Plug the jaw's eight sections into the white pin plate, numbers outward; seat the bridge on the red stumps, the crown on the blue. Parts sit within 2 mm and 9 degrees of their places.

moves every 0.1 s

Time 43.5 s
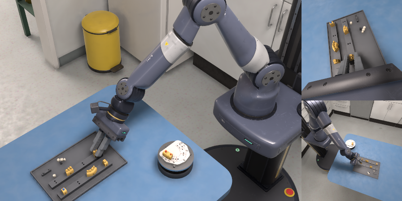C545 R455756446450575457434499575016e536646485

R501500500500500500495
R500500500500500500504
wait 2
R501495501
R501489500
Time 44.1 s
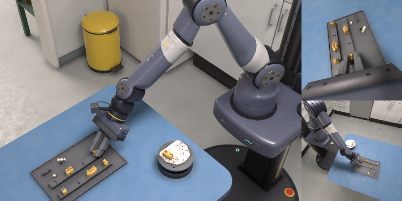C545 R455755446450575457434499575016e537645486

R501483500
R501480500500501500500
R507476499498504502500
R515474498497508503500
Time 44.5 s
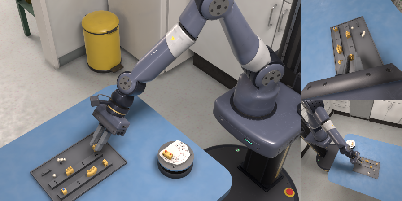C545 R456748446449575457435499576016e542641487

R525475496497512503500
R531478494496516502500
R533484495496516502500
R531488495497514502500
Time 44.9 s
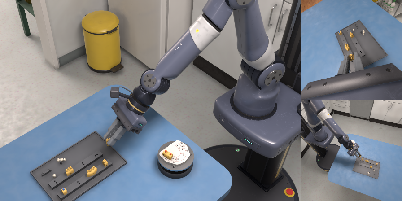C545 R467738443438570464451501587016e557633486

R532491495497515501500
R537493495498517499500
R542494494498517499500
R545496494499517498500
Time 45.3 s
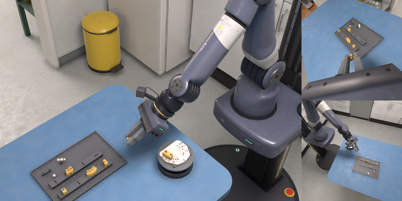C545 R485734440430568479476505597016e570629485

R545498493500518498500
R546500493500518497500
R544502492501517496500
R540504493502516495500
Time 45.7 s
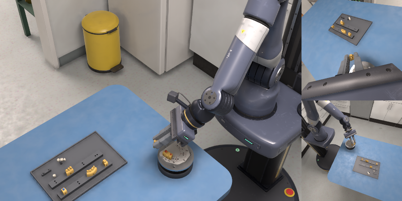C545 R504733437430571498503506600016e579628483

R534507494503514495500
R527509495504511496500
R517508497504507497500
hold
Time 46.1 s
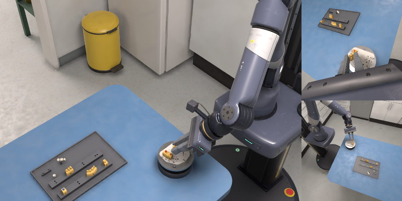C545 R517737434435574513520500598016e580629477

R501501500
hold
hold
hold
R499500501
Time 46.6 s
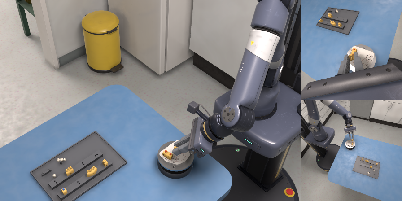C545 R517737434435575513520500598016e580629476

R498500501
R498500501
hold
hold
R500507501
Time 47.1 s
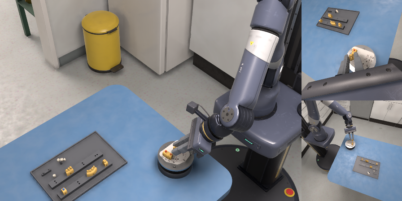C545 R516737434435575513520500598016e580629476

R500514501
R500514501
R500510501
R500505501
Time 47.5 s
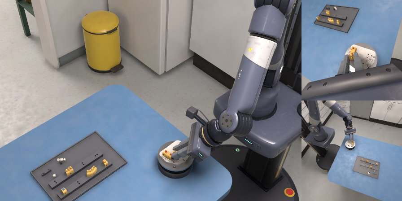C545 R516743434435575513520500598016e578631472

R499503501
R499502501
R499503501
hold
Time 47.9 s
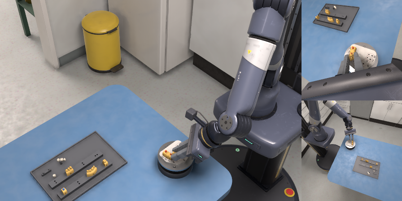C545 R516744434435575513520500598016e577632471

hold
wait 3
R501499501
hold
hold
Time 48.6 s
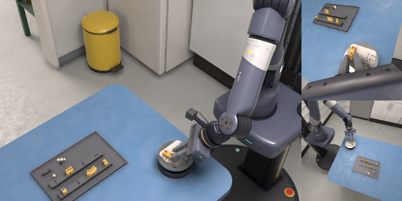C545 R516744434435575513520500598016e577632471

R500504501
R500507501
R501505501
hold
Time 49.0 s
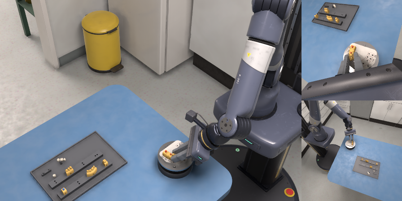C545 R516746434435575513520500598015e576632469

hold
R500501501500500500512
hold
hold
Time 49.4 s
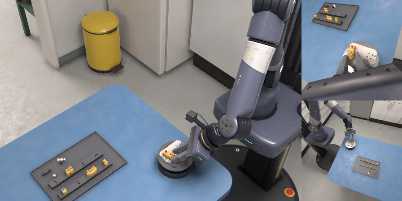C545 R516746434435574513520500598027e576632469

hold
R500496501
R500491501
R500487500
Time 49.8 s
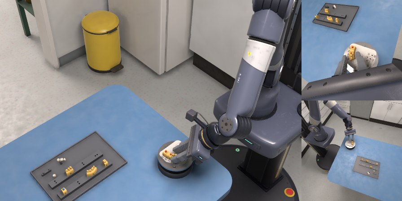C545 R516745434435575513520500598027e577632471

R500484500
R493484500498497500500
R481487499496491501500
R469491498496486503500
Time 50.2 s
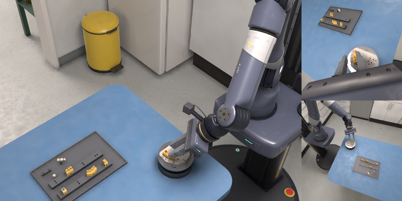C545 R513738434434574507514503599027e578629477

R464494497496484503500
R462496496497483503500
R461498496497483503500
R461500496498482502500
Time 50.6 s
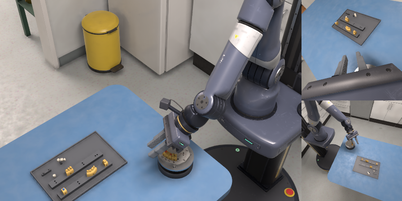C545 R498736433431572490492507599027e573630480

R462500497499482502500
R463501497500482502500
R464502496500482502500
R464503497501482502500
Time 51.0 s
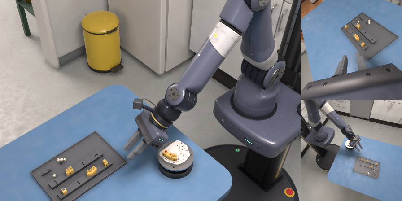C545 R480737431435570469462506592027e563632481

R466504497501482502500
R467505497501483502500
R468506497502483501500
R470508497503483501500
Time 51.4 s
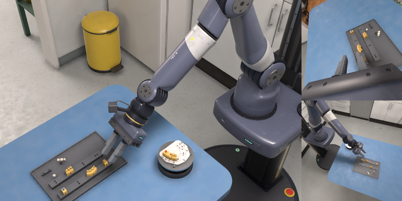C545 R467740430443569456442503581027e550638481

R472512497503483501500
R476514498502485501500
R482515499502489500500
R489512500501493500500
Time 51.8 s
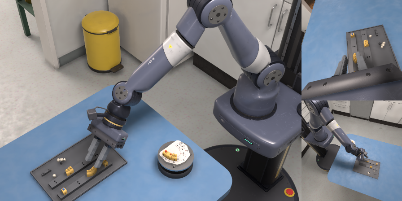C545 R455746429454571447424499565027e538645481

hold
R500500500
R501499500500500500500
hold
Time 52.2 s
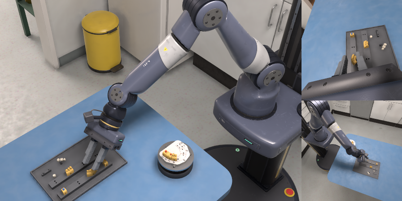C545 R453749429456572446421499562027e536647481

hold
R500508501
R500516501
R501516501
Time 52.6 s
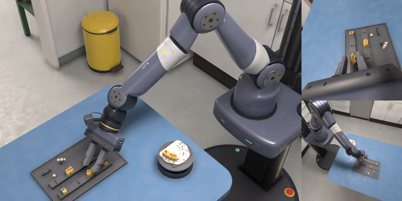C545 R453752429456572446421499562027e534649480

R501510500
R501505500
hold
R501499501
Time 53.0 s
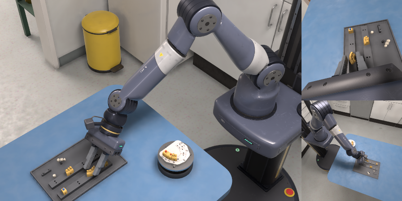C545 R453755429456572446421499562027e533650480

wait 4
R501499500
hold
hold
hold
R501499501500500500495
hold
hold
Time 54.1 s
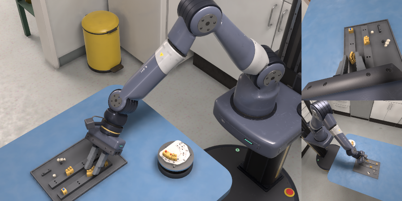C545 R454755429456572446421499562022e533650480

R500499500500500500495
hold
R501499501500500500495
hold
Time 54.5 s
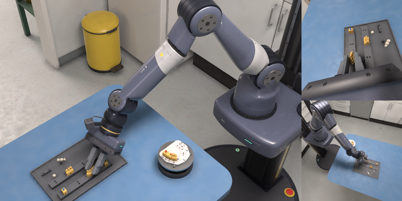C545 R453755429456572446421499562017e533650480

R501499501500500500495
R501500500500500500504
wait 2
R500499501
hold
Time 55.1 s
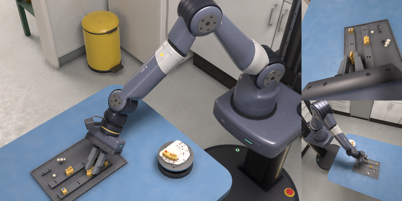C545 R454755429457572446421499562017e533650480

hold
R501495501
R501489501
R501483500
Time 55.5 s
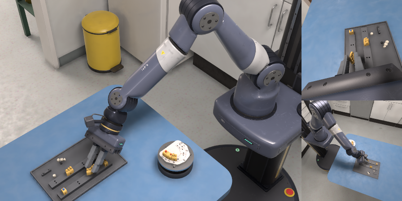C545 R454752429456572446421499562017e534649480

R502480500
R508477501499500502500
R516475502498501503500
R528475504498501502500
